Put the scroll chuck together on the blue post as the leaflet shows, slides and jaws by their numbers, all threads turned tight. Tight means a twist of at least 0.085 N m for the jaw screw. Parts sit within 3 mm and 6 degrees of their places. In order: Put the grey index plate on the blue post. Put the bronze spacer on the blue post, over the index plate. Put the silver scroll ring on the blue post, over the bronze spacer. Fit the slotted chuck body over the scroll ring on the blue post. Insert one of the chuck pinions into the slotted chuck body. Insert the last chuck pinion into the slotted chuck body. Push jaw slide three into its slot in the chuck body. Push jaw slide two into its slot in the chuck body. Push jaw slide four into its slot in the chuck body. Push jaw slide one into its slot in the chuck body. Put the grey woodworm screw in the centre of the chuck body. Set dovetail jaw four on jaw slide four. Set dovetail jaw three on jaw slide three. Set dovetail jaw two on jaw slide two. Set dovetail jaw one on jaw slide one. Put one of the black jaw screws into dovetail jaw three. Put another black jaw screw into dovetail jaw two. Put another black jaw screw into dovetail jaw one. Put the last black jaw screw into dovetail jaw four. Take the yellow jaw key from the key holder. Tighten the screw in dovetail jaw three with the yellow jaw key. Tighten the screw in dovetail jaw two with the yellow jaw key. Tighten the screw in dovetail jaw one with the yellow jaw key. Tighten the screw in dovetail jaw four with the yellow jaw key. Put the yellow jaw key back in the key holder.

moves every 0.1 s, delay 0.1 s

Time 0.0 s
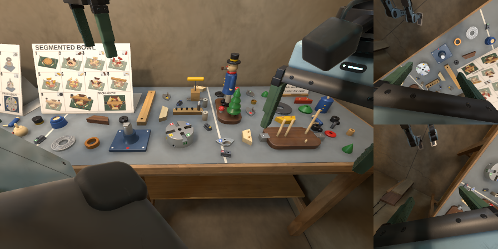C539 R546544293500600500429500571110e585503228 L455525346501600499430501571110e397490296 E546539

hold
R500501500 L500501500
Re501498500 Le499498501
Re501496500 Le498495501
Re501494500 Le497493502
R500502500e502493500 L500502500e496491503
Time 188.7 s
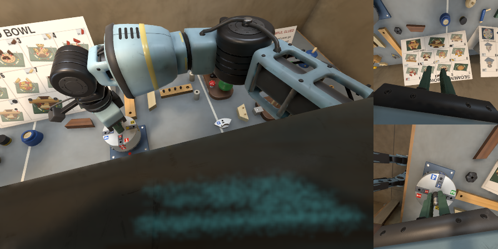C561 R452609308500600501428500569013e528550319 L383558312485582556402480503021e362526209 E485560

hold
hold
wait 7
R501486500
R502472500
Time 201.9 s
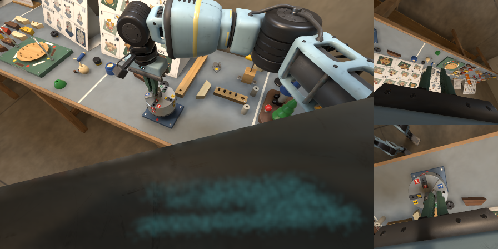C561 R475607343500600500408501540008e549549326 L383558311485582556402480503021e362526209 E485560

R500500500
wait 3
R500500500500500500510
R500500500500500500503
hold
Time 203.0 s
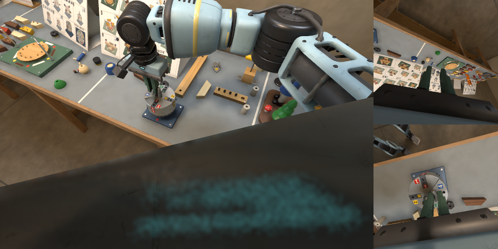C561 R475607343500600500408501540011e549549326 L383557311485582556402480503021e362526209 E485560

R501488501
R511480504
R524477509
R537483514
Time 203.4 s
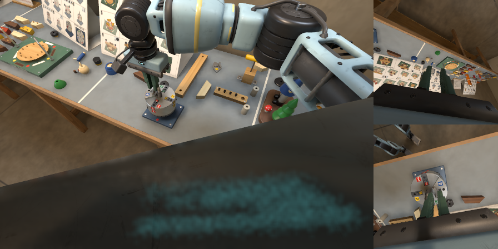C561 R478601345500600500408500540010e554546327 L383558311485582556402480503021e362526209 E485560

R548492517500500499513
R552497518e544495501
R551496519
R550496519
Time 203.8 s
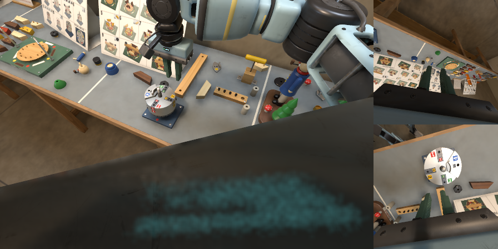C561 R498597352501600500408501540023e572544328 L383557311485582556402480503021e362526209 E485560

R551497518
R551497518
R551497519e536496490
R551497518e534495489
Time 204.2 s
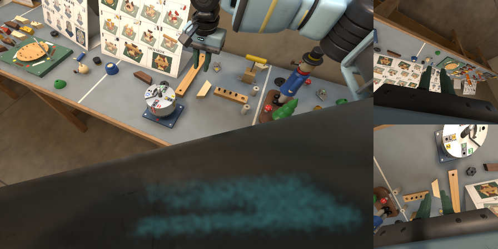C561 R520596360501600500408501540023e589543324 L383557311485581556402480503021e362526209 E485560

R551496517e533496488
R552497515
R552496514
R553496512501499500500
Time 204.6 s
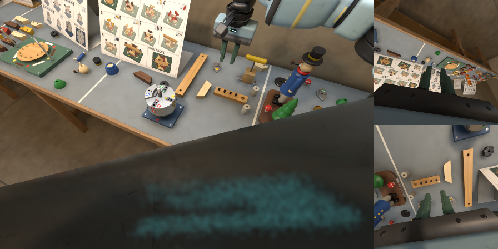C561 R542594367501600500408501540023e603542319 L383557311485582556402480503021e362526209 E485560

R553497510
R554497508
R553496506e524495483
R553496504e523495482
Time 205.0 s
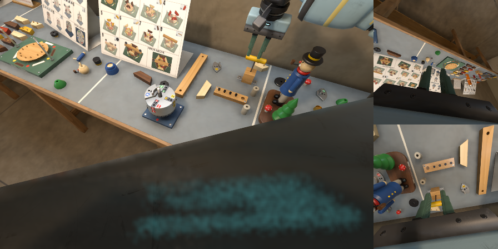C561 R565593372501600500408500539023e615542311 L383557311485581556402480503021e362526209 E485560

R554496502e523497481
R555498499e522499481
R554497498e520498481
R553496498
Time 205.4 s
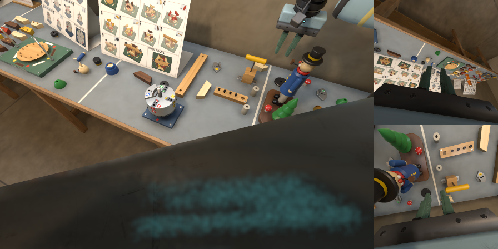C561 R589591372501600500408500539023e625541303 L383558311485582556402480503021e362526209 E485560

R554497497
R554497497
R554497497
R554500497
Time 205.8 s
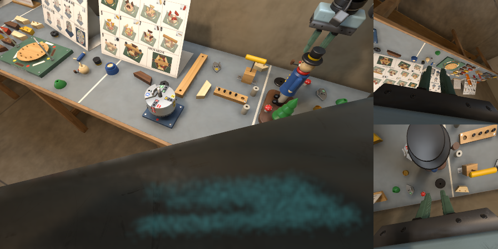C561 R612590372500600500408500539023e631541296 L383558312485582556402480503021e362526209 E485560

R553505497
R549515498500499499500
R544526498
R535538499
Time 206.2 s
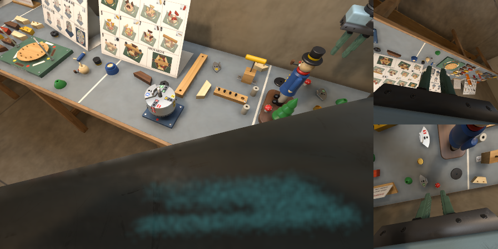C560 R637596370501600500408501538023e633543294 L383558312485582556402480503021e362526209 E485560

R525544499
R513544500e497509503
R505538500
R501527501
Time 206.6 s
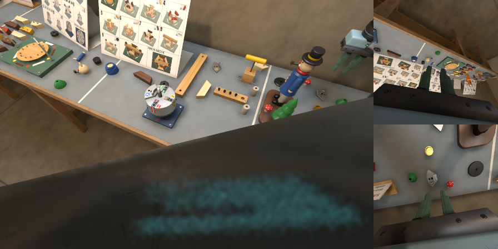C561 R644612370501600500408501538023e632547295 L383558311485582556402480503021e362526209 E485560

R501518500
R500509500
hold
hold
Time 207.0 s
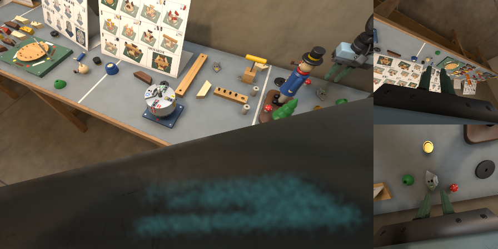C561 R644619370501600500408501538023e631549296 L383557311485581556402480503021e362526209 E485560

hold
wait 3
R497510495
R495520490
R495525488
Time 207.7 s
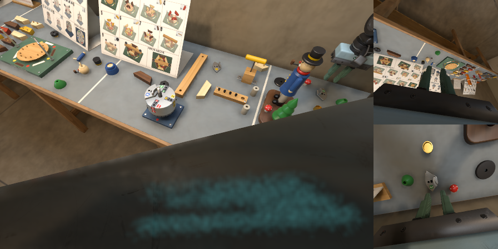C561 R643623368501600500408501538023e632549294 L383558312485582556402480503021e362526209 E485560

R496523491
R497519495500499500500
R499513498
R500506500
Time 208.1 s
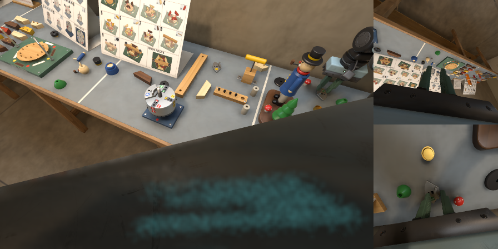C561 R642631365501600500407501537023e633552293 L383558311485582556402480503021e362526209 E485560

R500502500
hold
hold
R500500500500500500476
hold
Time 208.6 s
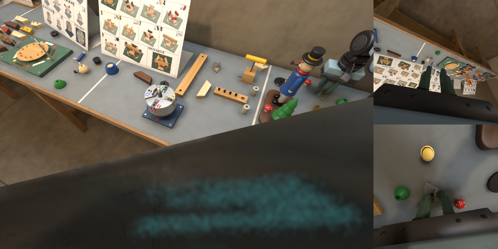C561 R642632365501600500407501537023e633552293 L383557312485582556402480503021e362526209 E485560

hold
hold
hold
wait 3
R500485500
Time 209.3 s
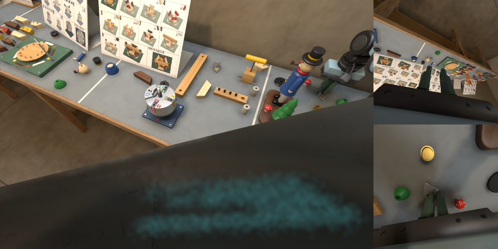C561 R642632365501600500407501537008e633552293 L383558311485582556402480503021e362526209 E485560

R500470500
R500457500
R498450501
R493447503499498500500
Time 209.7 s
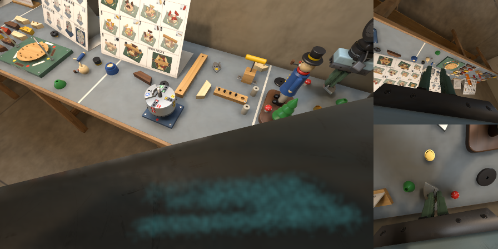C561 R641615366501600500407501537008e635547290 L383557312485581556402480503021e362526209 E485560

R487450505499495500500e499486503
R477455508500492500500
R467461511500489500500
R459473514499487500500
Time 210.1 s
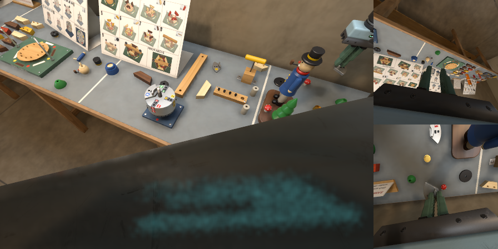C560 R632596369501600500404501527008e634542292 L383558312485582556402480503021e362526210 E485560

R454481517500485501500
R451489518500484501500
R451494517500484500500
R450497516500483500500e480497523
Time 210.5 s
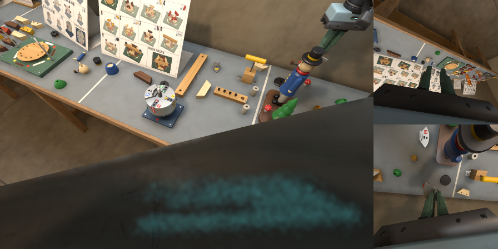C561 R611590376501600500400501504008e627542301 L383558312485582556402480503021e362526209 E485560

R449498515500483500500e479496522
R449497511500483500500e479498520
R448496506500482501500e480499517
R449498500500482501500e483499514
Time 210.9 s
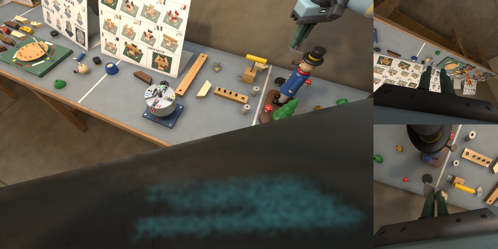C561 R589588381500600500403500477008e618540309 L383557311485581556402480503021e362526209 E485560

R451499495500482500500
R453498489500482500500
R454496483500482500500
R455497477500482500500
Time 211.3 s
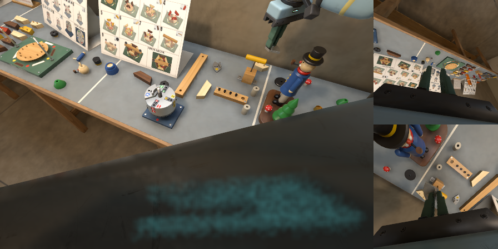C561 R568588376501600500412501452008e612540313 L383557311485582556402480503021e362526209 E485560

R457498472500482501500
R459498467499482501500e496498502
R461498464499483500500e496496502
R462497462500484500500
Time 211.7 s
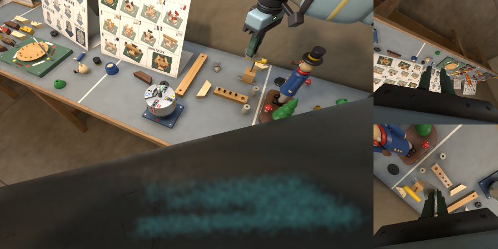C561 R550587362500600500428500430008e610540315 L383557312485581556402480503021e362526209 E485560

R463499462500484500500
R463497463500483500500
R464498464499484500500
R469500468499486500500
